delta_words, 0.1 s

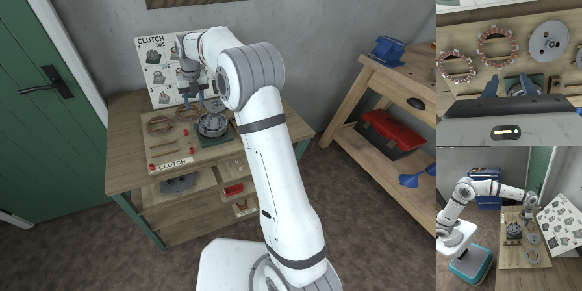R -95 471 629, 0 100 -1, 95 0 31, 48. Camera 569, 0 76 66, 100 0 0

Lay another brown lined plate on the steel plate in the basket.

R left 31 down 16 away 34 tipleft 1
